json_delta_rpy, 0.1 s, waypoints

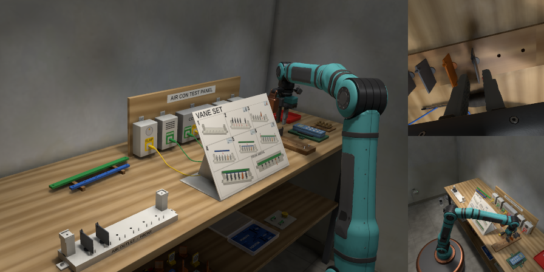R 659 -366 101, 0 0 -100, -100 -6 0, 20. Base. Camera -306 1039 649, 67 -65 -36, -67 -74 6

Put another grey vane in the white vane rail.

{"arm": {"position": {"x": 0.0, "y": 0.0, "z": -10.0}}, "base": {"forward": 0.3, "left": -0.1, "turn_left": 0.0}}
